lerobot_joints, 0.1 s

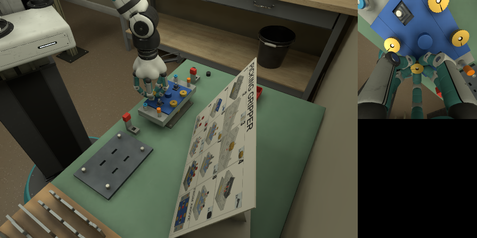R joints -48 35 113 0 32 122, 380 364 83, -1 0 -100, 28 -96 0, 22, tips 0 -19 146, 17 -6 146, 11 15 146, -12 15 147, -18 -6 147. Torso joints 775. Base. Camera 961 76 636, -56 38 -73, 58 82 -2
{"j1.pos": -48.5, "j2.pos": 35.3, "j3.pos": 112.5, "j4.pos": 0.5, "j5.pos": 32.4, "j6.pos": 121.6, "grip.pos": 14, "thumb_x.pos": 0.0, "thumb_y.pos": -19.1, "thumb_z.pos": 146.3, "index_x.pos": 17.4, "index_y.pos": -6.0, "index_z.pos": 146.5, "middle_x.pos": 11.5, "middle_y.pos": 14.6, "middle_z.pos": 146.5, "ring_x.pos": -11.5, "ring_y.pos": 14.9, "ring_z.pos": 146.6, "little_x.pos": -18.2, "little_y.pos": -5.9, "little_z.pos": 146.6, "t1.pos": 774.7, "forward.pos": 0.0, "left.pos": 0.0, "turn_left.pos": 0.0}

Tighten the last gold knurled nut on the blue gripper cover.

{"j1.pos": -48.6, "j2.pos": 34.9, "j3.pos": 112.8, "j4.pos": -0.2, "j5.pos": 32.2, "j6.pos": 119.2, "grip.pos": 14, "thumb_x.pos": 0.0, "thumb_y.pos": -18.5, "thumb_z.pos": 145.9, "index_x.pos": 16.9, "index_y.pos": -5.3, "index_z.pos": 146.0, "middle_x.pos": 11.4, "middle_y.pos": 15.6, "middle_z.pos": 146.0, "ring_x.pos": -12.0, "ring_y.pos": 15.3, "ring_z.pos": 146.1, "little_x.pos": -18.3, "little_y.pos": -6.5, "little_z.pos": 146.0, "t1.pos": 774.7, "forward.pos": 0.1, "left.pos": 0.0, "turn_left.pos": 0.0}
